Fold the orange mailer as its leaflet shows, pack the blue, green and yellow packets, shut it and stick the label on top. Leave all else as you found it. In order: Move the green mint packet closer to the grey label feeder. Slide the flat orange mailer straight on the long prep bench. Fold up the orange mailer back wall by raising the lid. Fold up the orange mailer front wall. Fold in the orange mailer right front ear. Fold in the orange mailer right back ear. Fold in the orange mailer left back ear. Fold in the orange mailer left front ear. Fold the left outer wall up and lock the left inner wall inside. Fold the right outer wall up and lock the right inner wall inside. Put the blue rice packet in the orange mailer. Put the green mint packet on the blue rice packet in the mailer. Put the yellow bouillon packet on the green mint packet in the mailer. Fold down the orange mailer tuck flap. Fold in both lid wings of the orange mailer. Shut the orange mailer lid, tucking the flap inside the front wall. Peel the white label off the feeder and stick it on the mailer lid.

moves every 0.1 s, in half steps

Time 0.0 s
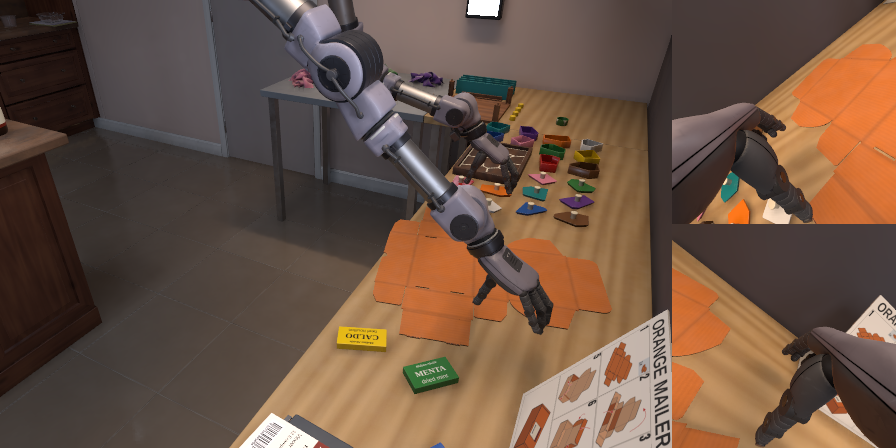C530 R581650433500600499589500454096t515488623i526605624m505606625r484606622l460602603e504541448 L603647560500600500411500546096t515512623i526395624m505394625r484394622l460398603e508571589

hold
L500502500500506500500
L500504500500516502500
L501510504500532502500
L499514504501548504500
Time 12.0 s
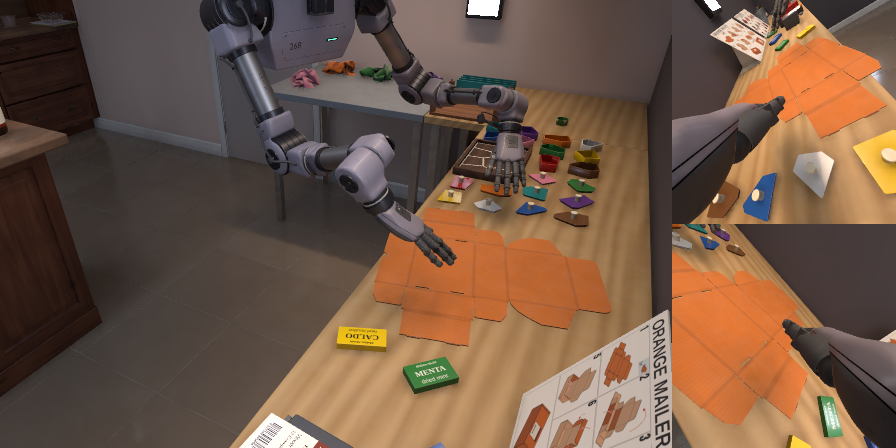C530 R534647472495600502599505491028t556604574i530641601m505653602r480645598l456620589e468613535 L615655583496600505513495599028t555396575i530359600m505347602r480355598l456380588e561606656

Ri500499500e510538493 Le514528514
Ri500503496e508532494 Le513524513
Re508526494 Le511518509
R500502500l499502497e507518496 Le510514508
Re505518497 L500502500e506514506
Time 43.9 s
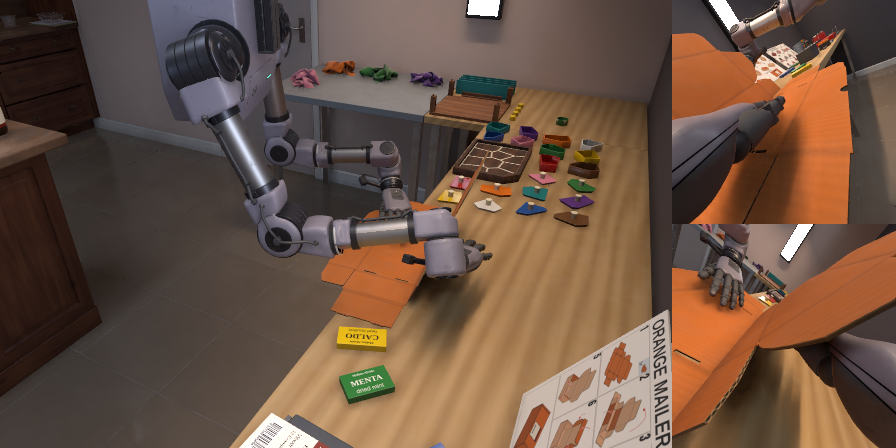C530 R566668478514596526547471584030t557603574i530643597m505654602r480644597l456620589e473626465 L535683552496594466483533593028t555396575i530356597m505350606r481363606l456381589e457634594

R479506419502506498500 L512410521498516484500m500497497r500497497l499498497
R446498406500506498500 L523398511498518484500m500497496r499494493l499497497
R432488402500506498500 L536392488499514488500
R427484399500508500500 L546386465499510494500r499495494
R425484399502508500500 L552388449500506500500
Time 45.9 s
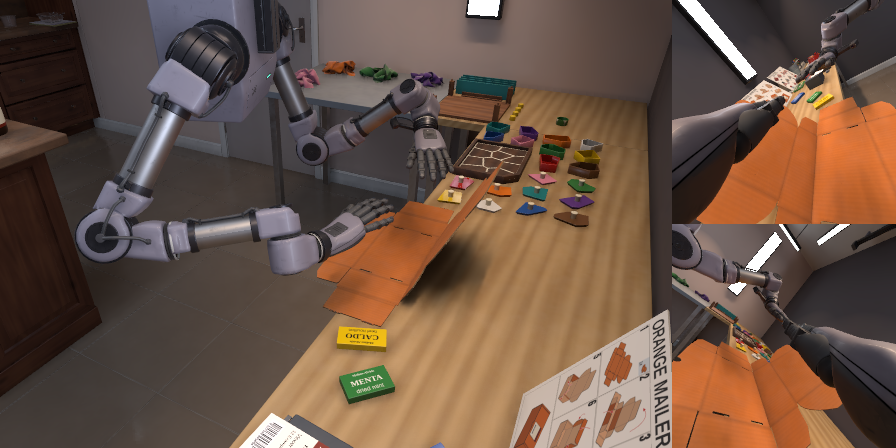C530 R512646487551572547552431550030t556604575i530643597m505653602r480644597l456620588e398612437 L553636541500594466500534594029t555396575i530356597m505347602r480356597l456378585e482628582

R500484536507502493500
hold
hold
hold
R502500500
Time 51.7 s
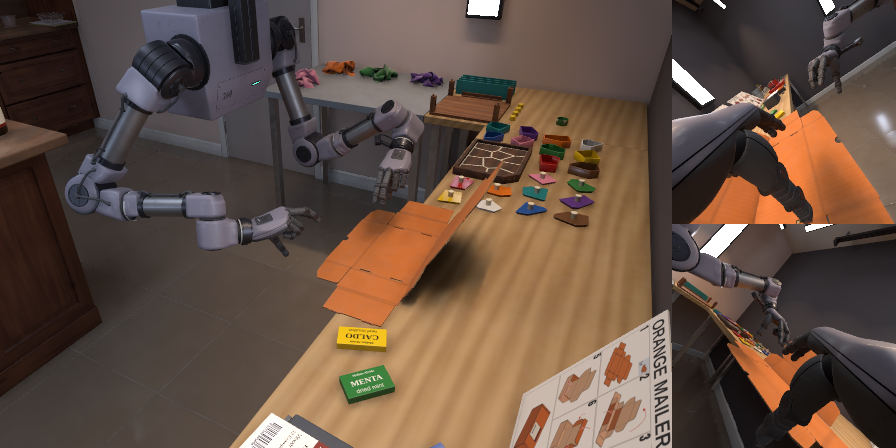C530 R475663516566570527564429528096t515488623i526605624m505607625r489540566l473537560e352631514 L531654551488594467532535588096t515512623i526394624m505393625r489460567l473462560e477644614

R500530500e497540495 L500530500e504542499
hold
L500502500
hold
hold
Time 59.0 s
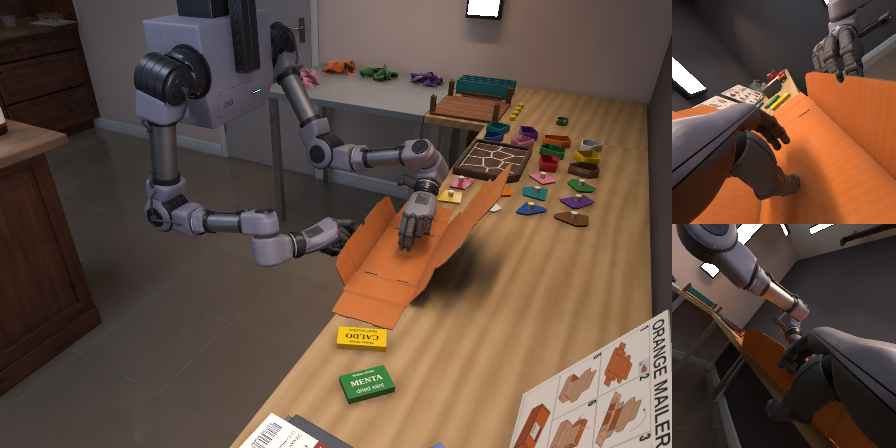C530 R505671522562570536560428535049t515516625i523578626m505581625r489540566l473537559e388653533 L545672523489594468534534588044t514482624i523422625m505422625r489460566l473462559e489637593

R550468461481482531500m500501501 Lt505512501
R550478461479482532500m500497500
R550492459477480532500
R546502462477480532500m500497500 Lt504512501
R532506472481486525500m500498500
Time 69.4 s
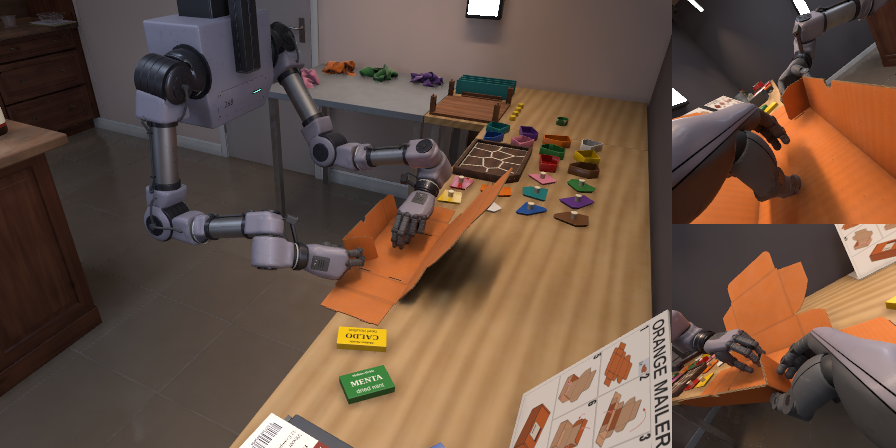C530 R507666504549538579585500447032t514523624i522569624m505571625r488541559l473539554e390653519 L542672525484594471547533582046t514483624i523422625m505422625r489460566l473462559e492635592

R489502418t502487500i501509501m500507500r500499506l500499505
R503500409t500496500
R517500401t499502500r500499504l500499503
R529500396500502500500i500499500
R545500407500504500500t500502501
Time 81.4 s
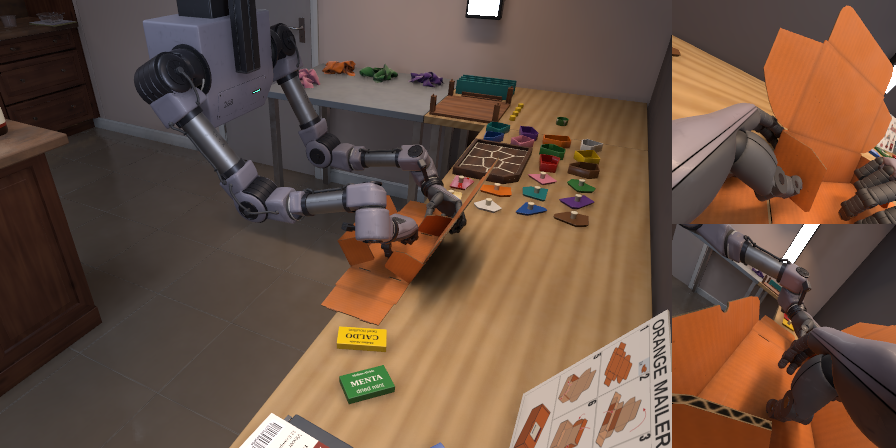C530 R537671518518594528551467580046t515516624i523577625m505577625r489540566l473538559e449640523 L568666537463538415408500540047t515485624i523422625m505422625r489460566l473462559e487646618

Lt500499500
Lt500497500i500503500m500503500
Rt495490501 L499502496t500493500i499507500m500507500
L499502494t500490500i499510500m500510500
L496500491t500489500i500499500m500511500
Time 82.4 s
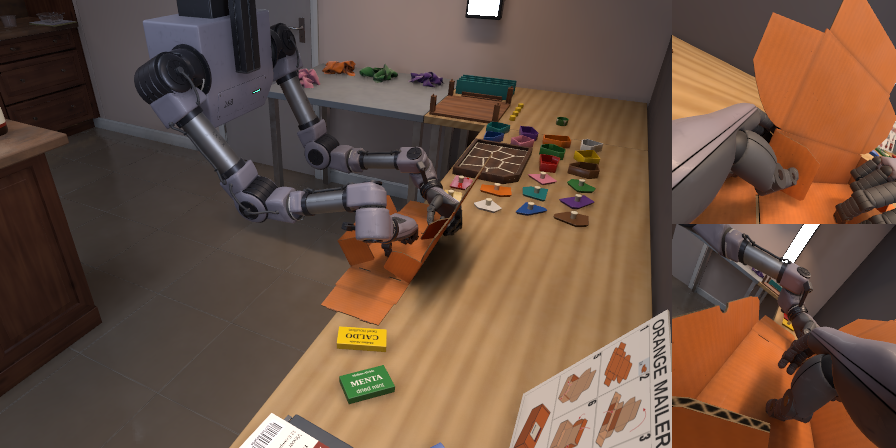C530 R537671518518594528551467580046t515516625i523577625m505577625r489540566l473538559e449640523 L567666533463538415408500540024t515472624i523430625m505436624r489460565l473462558e486646615

L496500484t501488497m500503498l500500497
L498500484t501491498i500505499m500506499r500500497
L497500486t500499500r500500497l500500498
L497500488i500503500m500505499l500500498
Rt496491500 L498500490t500499500i500503500m500504499r500500497l500500498
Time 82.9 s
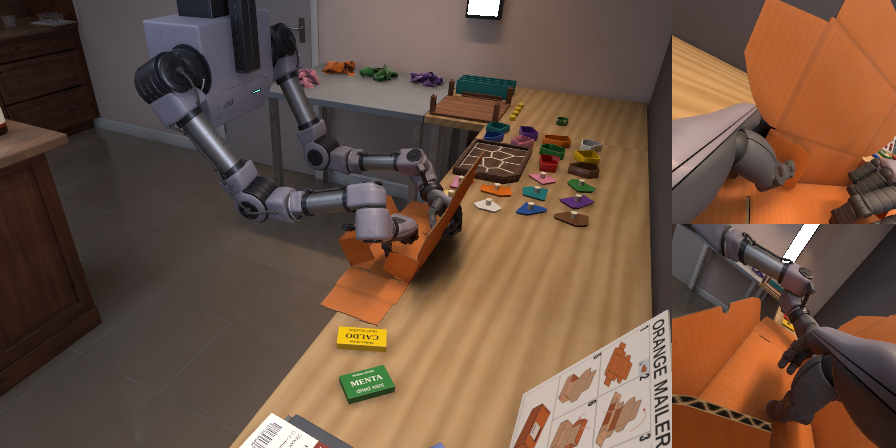C530 R537671519518594528551467580047t514515624i523577625m505577625r489540566l473538559e449640523 L566666530463538415408500539010t516464622i522436624m505441623r489460560l473462555e486646612

Lt500497499l500500498
Lt500495499i500503500m500504499r500499497l500499498
Lt500495499i500503499l500499498
Li500503500r500499498l500499498
Rt497492500 Lt500496499i500503499m500504499r500499498
Lt500498500i500501500m500502500r500500499
L499500502t500501500i500499500m500500499r500501501l500500501
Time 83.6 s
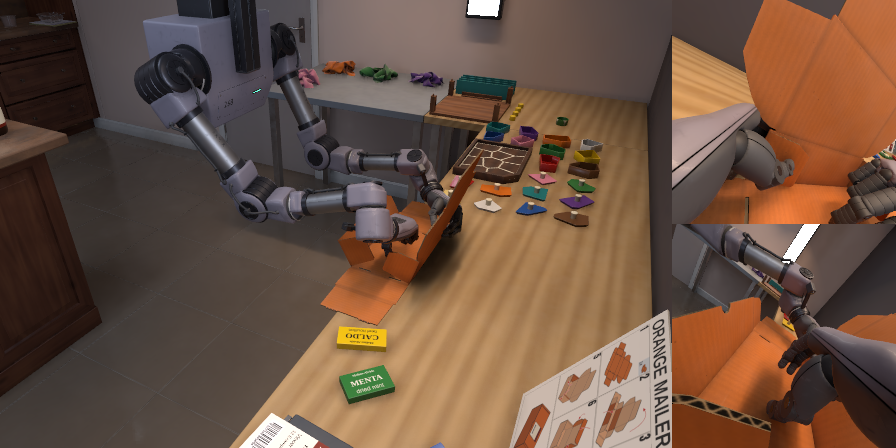C530 R537671518518594528551467580047t514515624i523577625m505577625r489540566l473538559e449640523 L567666530464538415408500539006t515462622i522439624m505443623r488458556l473461552e486646612

L498500507m500499500
Rt497492500 L499500515t500501500i500499500r500500501
Rt497492500 L505500528t500501500i500499500m500499500
L512502542t500501500i500499500
L518502555t500505500i500495500m500496499r500500501
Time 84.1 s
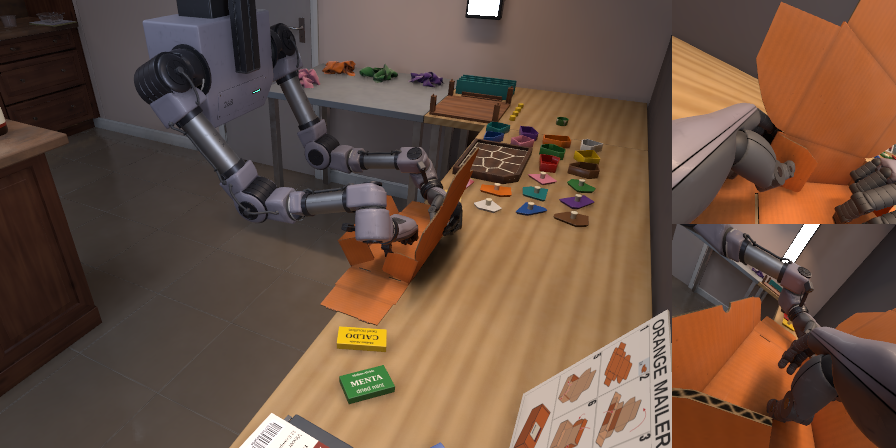C530 R537671518518594528550467580046t515516624i523577625m505577625r489540566l473538559e449640522 L567666534464538415408500539012t515465622i522436624m505439624r488458557l473461553e487646616

L522502567t500513501i501489500m500487500r500501504l500501503
L518498576t500519502i502483501m500482500r500501506l500501505
Rt498492501 L511494588t500514502i501488501m500485501r500501506l500501505
L496490596i500496501m500494501l500500504
L484488603i500502500m500500501r500500503
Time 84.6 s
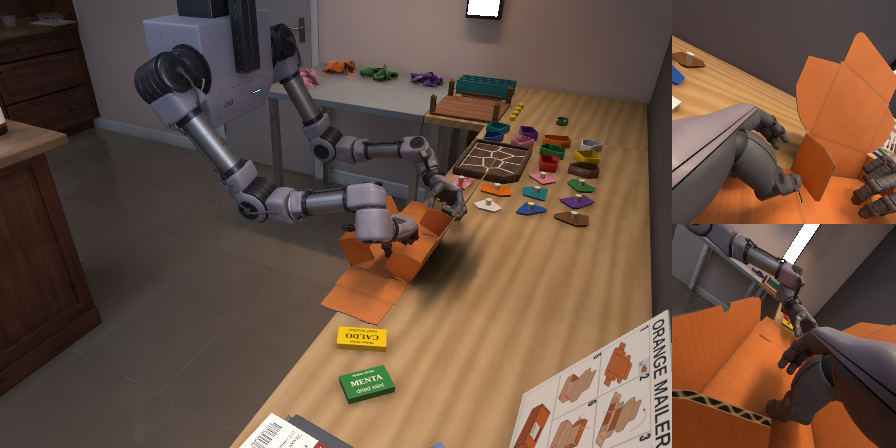C530 R537671518518594528550467580046t515516624i523577625m505577625r489540566l473538559e449640522 L571665555464538415408500539048t515483624i524420626m505421625r489460564l473462558e489646633

L467488601t500501500
L448492593
L426500577
L406506564
Rt497493500 L395510558
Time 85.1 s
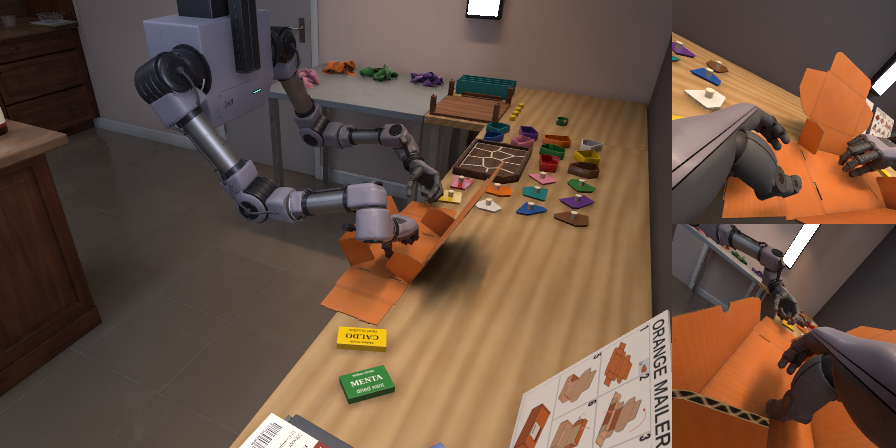C530 R537671518518594528550467580046t515516624i523577625m505577625r489540566l473538559e449640522 L556664577464538415408500539047t515484624i523422625m505422625r489460566l473462559e476644662

L396510554
L397510552
Rt498492500 L396510548
L404510529
L418508501
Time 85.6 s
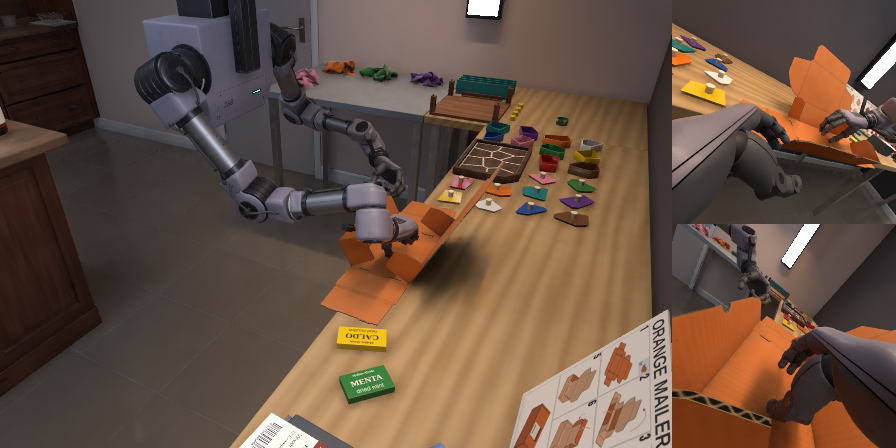C530 R537671518518594528550467580047t514516624i523577625m505577625r489540566l473538559e450640522 L530666588464538415408500539047t515484624i523422625m505422625r489460566l473462559e460633686

L442506473
L469504456
L502502450
Rt499493501 L534500453
L550500453
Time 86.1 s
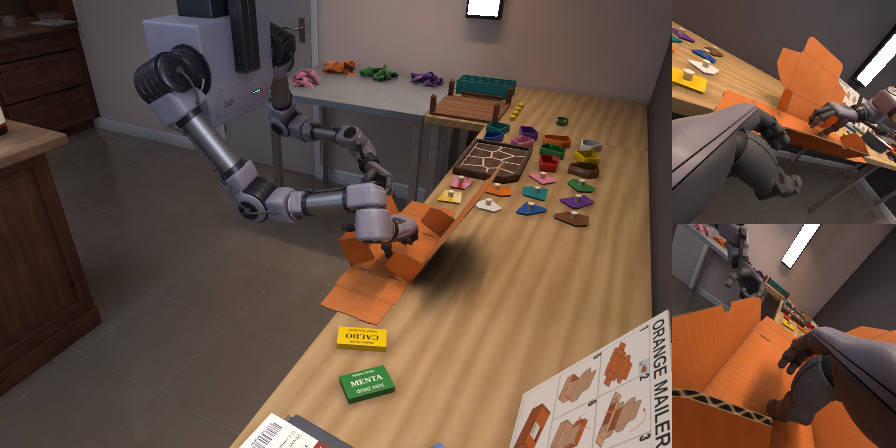C530 R537672518518594528550467580046t515516624i523577625m505577625r489540566l473538559e449640522 L525667578464538415408500539047t515484624i523422625m505422625r489460566l473462559e451643673

L554500452
L545500448
L530498443
L510498440
L493496436
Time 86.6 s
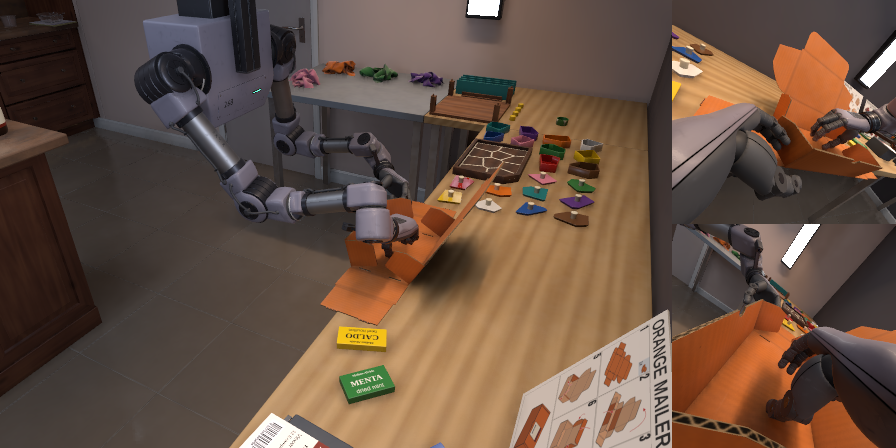C530 R537671518518594528550467580047t515516624i523577625m505577625r489540566l473538559e449640522 L535667565463537415408500540046t515484624i523424625m505422625r489460566l473462559e456652652

L483498445
L482500459i500497500
L487502479
hold
L498500500i500501500
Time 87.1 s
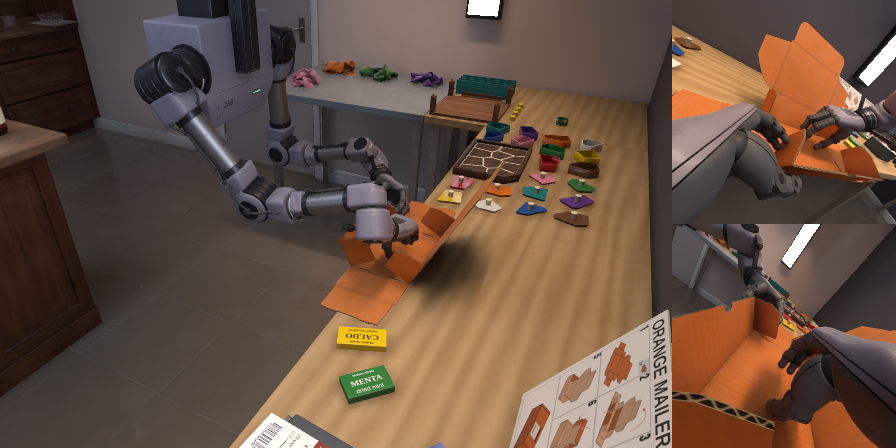C530 R537671518518594528550467580046t515516624i523577625m505577625r489540566l473538559e449640522 L532666556464538415408500539047t515484624i523421625m505422625r489460566l473462559e452654639

Rt498493500
hold
hold
L498502499t500496500i500503500
L495502497t500493500i499507500
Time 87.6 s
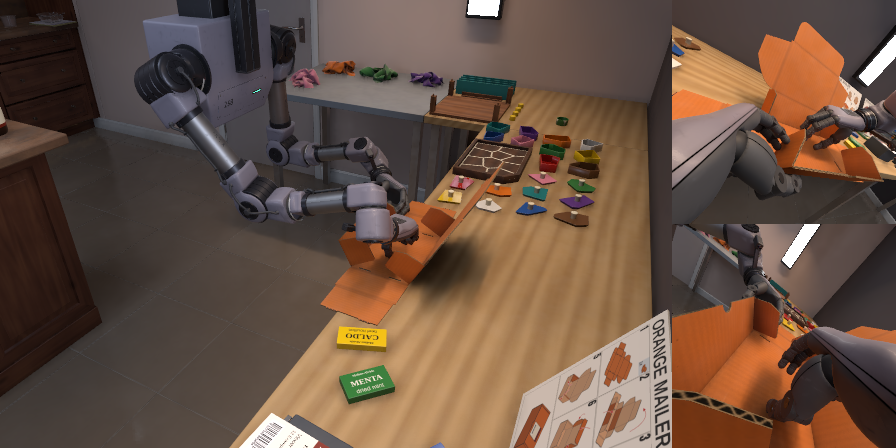C530 R537671518518594528550467580046t515516624i523577625m505577625r489540566l473538559e449640522 L532666556464538415408500539044t515482624i523423625m505422625r489460566l473462559e452654639

L492500494t500490500i499510500
L490500492t500489500i500498500
Rt497493501 L491500490t501498499i500500499m500502499
L491500488t502496498i500502499m500505499r500500498l500500498
L491500488i499507499m500505499r500500497
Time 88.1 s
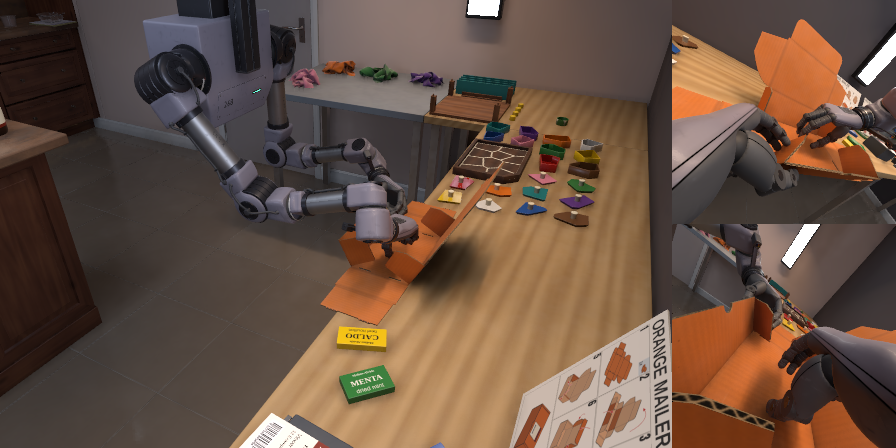C530 R537671518518594528550467580046t515516625i523577625m505577625r489540566l473538559e449640522 L530666553464538415408500539033t515475624i523428625m505424625r489460565l473462558e450654636

Rt498493500 L489500488t501494499i499507500m500506500l500500497
L489500490t501493499i500504500m500505499r500500497
L487500491t501491499i500502500m500505499r500500497l500500498
L487502491t501491498i500504499m500506499l500500498
L489500490t501492498i500504499m500506499r500500497l500500498
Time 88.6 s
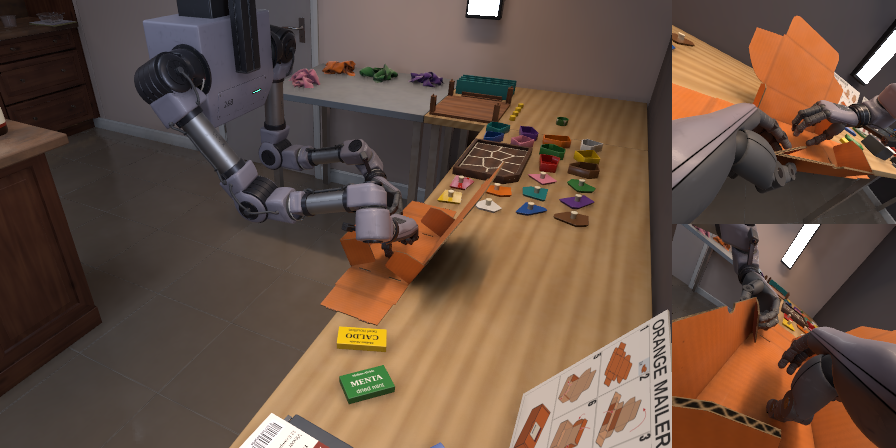C530 R537671518518594528550467580046t515516624i523577625m505577625r489540566l473538559e449640522 L527667551464538415408500539018t515466622i522435624m505431624r489460561l473462555e447654632

L492500492t500496499l500499498
Lt500499500i500501500r500499497l500499498
L495500497t501497500i500501500l500499498
Lt501495499i500502500m500502500r500499498l500499498
Lm500503500r500499498
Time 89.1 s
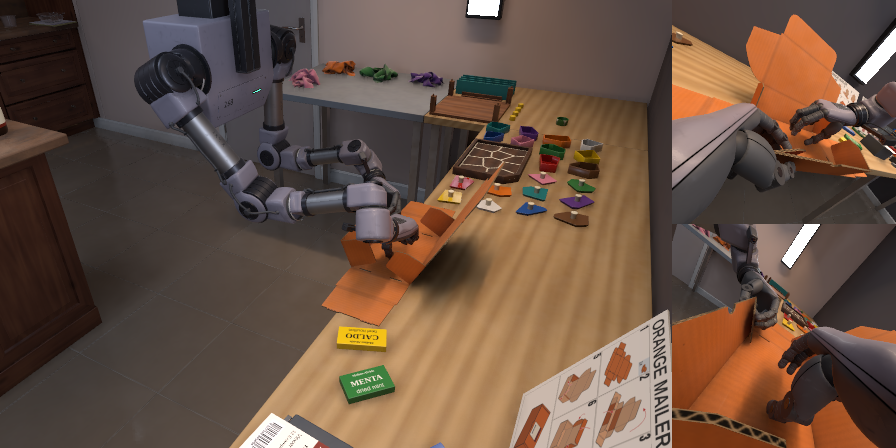C530 R537671518518594528550467580047t514515624i523577625m505577625r489540566l473538559e450640522 L527666550463538415408500540014t515465622i522438624m505434624r488458557l472461552e446654631

Rt499495501 Lt501493499i500503500m500505500l500499499
Li500503500m500505499r500499499
Lt501493499i500503500m500505499
L498502500t501493498i500503500m500505499
Rt500495500 Lt501493498i500503500
Lt501492498m500505499
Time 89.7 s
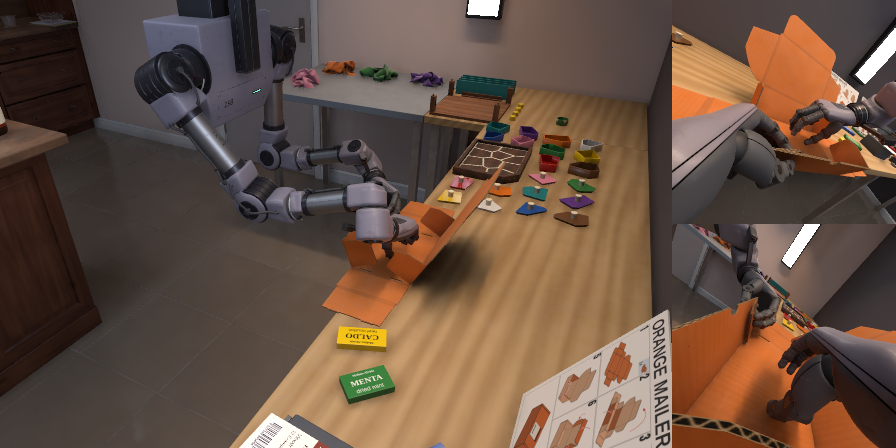C530 R537671518518594528550467580047t514516624i523577625m505577625r489540566l473538559e450640522 L527666550463538415408501540008t515462623i521442624m505437624r488457556l472460551e446654631

R498500500500500500500 Li500503499m500506498
Li500503499
Rt501496501 Lt501492498i500504499m500507498
Lt501491497
hold
R498500500500500500500t501499500
hold
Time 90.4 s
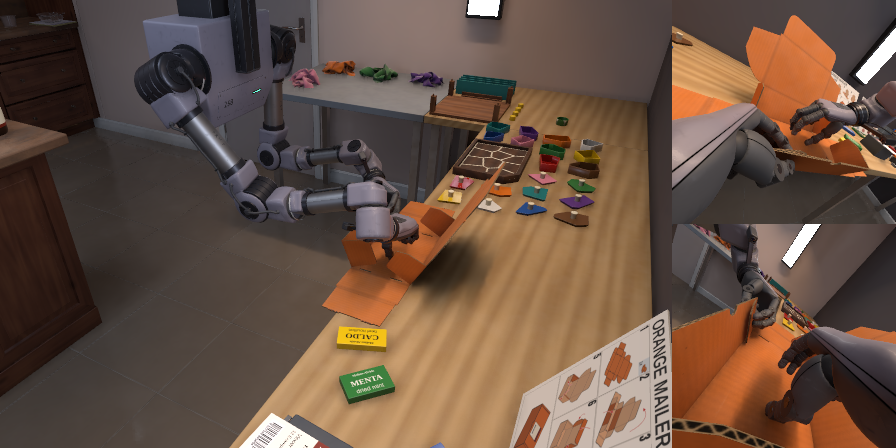C530 R537671518518595527550467580049t515513625i523577625m505577625r489540566l473538559e450640523 L527666550464538415408501539007t515462623i521442624m505437625r488457556l472460551e445654631

Rt501500500
hold
Ri500502500m500502500 Lt501492498
Rt500496500i501506500m500506500 L500502498t500496499i500502500m500503499
Rt500491499i501509500m500509500 L503502497t500501500i500499500m500499500
Rt500490499 L508502498
Rt500490499 L512502499
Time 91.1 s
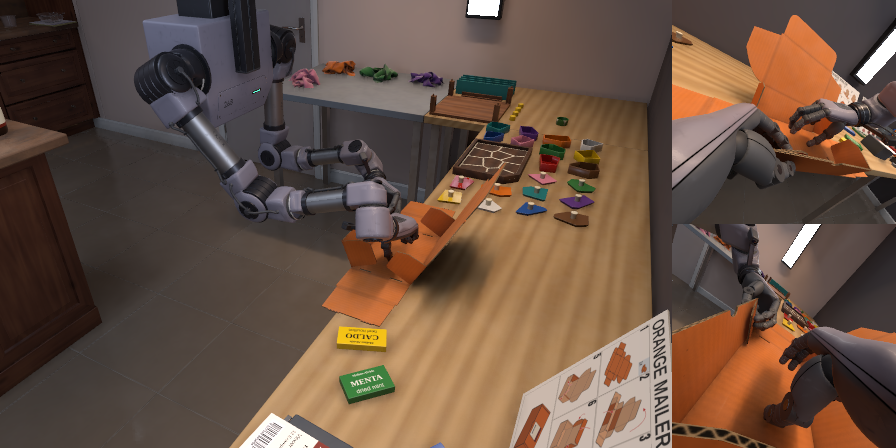C530 R537671518518595527550467580063t515508624i524586625m505586625r489540566l473538559e450640523 L528666550463538415408500540011t515465624i521442624m505436625r488457556l472460551e446654631

L517500502t500500499i500498500m500499500
Rt500494500 L520500506t500500499i500498500m500498500
R498502500502500500500 L525498517t500506500i501494500m500494500r500501502l500501501
R496498499 L530498532t501511501i501490501m500489500r500501505l500501504
R495476495504500499500 L536500547t501516500i501486501m500488500r500501505l500501504
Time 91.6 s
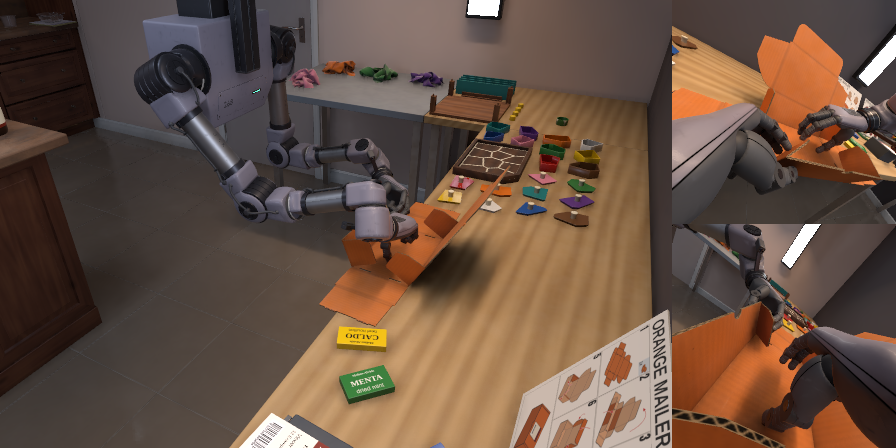C530 R537670518518594528550467580069t515503624i524586625m505587625r489540566l473538559e449640522 L534666554463538415408500540029t515474624i522433625m505427625r488458559l473461553e453654636

R494448493t500498500 L540500556t501519499i501485500m500489500r500501505l500501505
R494422485502502500500t500503500 L543490551498500500500t500513500i501487500m500490500r500501505l500501504
R492412477505502503500t500505500 L542476537495502497500t500510500i501489500m500490500r500501504l500501504
R493424471514510509500 L530450505486504491500t500505501i501493500r500501503
R494448465527520516500 L514424472476508485500m500497500
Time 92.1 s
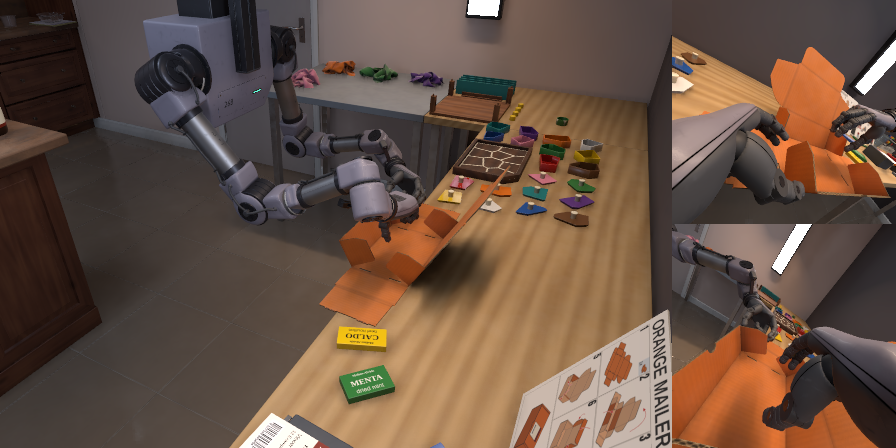C530 R535652513516593534555463575065t515506624i524586625m505587625r489540566l473538559e450639517 L543659562463534413409506541063t515492624i524415625m505413625r489460565l473462559e464651650

R496472466540532521500 L499420447467512481500i500498500
R498490467549538525500 L493438436462516478500m500501500
R501500469554542528500 L493466446469512481500
R501504469554542528500 L496490466481506488500
R499504469554544528500 L497502486490502494500
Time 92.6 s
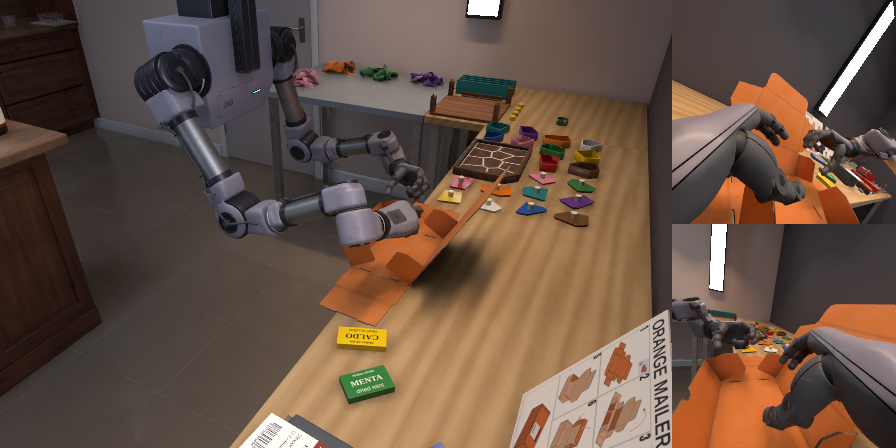C530 R535649506514574566584456532065t515507624i524586625m505587625r489540566l473538559e442641505 L542648550459518411416530545064t515493625i524413625m505413625r489460566l473462559e469652642

R497504472554544528500 L497502497
R497504472554544528500
R497504472555544530500
R497504472555542530500
R498504474554542528500
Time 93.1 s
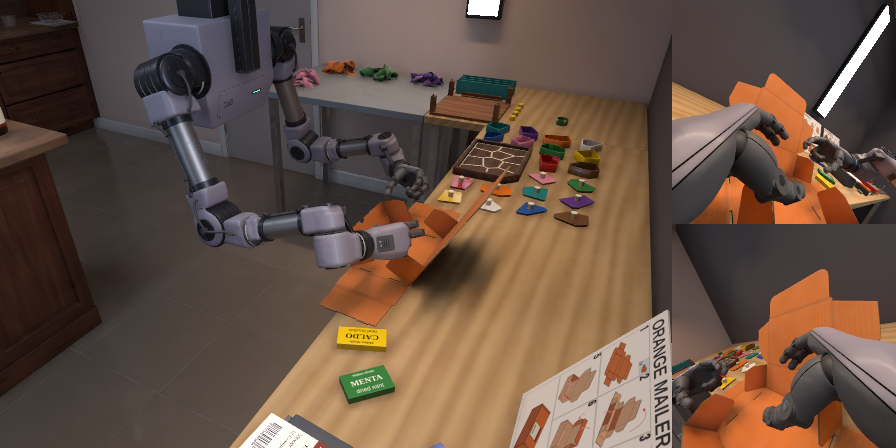C530 R535648499528542586595478480065t515507624i524586625m505587625r489540566l473538559e429645503 L542648550459517411416531545064t515493625i524413625m505413625r489460566l473462559e469652642

R498504476552542527500
R497502478550540527500
R496502483541532523500
R497502488530524515500
R501502494516514508500
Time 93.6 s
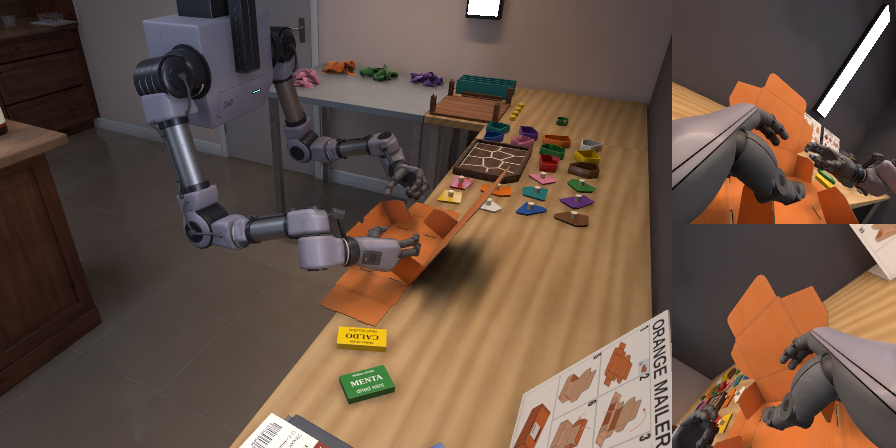C530 R535648495547518586587507451065t515507624i524586625m505587625r489540566l473538559e421649507 L542648550459517411416531545064t515493625i524413625m505413625r489460566l473462559e469652642

R501500498
hold
hold
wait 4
R502500500
hold
